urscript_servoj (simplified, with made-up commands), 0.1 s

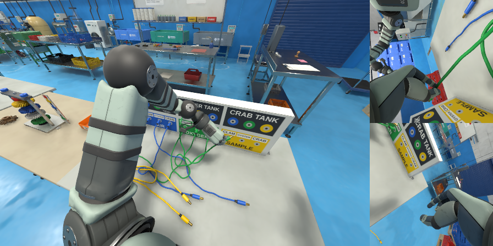R joints 152 54 64 108 75 -15 -64, 476 -272 1078, 8 -19 -98, 91 42 -1, 11, tips 13 22 104, 13 56 105, 5 36 62, -8 34 55. L joints 146 8 -16 109 -66 -23 -118, 486 113 967, 59 -38 -71, 52 85 -2, 0, tips 12 -31 105, 14 -45 106, 6 -37 53, -9 -36 47. Torso joints 628. Base. Head 35 41. Camera 123 48 1369, 61 43 -66, 57 -82 0
right: servoj([2.6557, 0.9438, 1.1172, 1.8896, 1.3088, -0.2618, -1.1143])
right: rq_move(220)
right: set_thumb([0.013, 0.022, 0.104])
right: set_index([0.013, 0.056, 0.105])
right: set_middle([0.005, 0.036, 0.062])
right: set_ring([-0.008, 0.034, 0.055])
left: servoj([2.5525, 0.1444, -0.2722, 1.9006, -1.1577, -0.3982, -2.0594])
left: rq_move(255)
left: set_thumb([0.012, -0.031, 0.105])
left: set_index([0.014, -0.045, 0.106])
left: set_middle([0.006, -0.037, 0.053])
left: set_ring([-0.009, -0.036, 0.047])
set_torso([0.628])
set_base([0.000, 0.000, 0.0000])
set_head([0.6096, 0.7230])

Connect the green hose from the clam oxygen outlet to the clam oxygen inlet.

right: servoj([2.6552, 0.9428, 1.1171, 1.8888, 1.3083, -0.2613, -1.1144])
right: rq_move(219)
right: set_index([0.013, 0.057, 0.105])
right: set_middle([0.005, 0.037, 0.063])
left: servoj([2.7042, 0.1666, -0.3740, 2.0593, -1.1088, -0.2500, -2.0647])
left: set_thumb([0.015, -0.055, 0.094])
left: set_index([0.019, -0.020, 0.094])
set_base([0.000, 0.000, 0.0003])
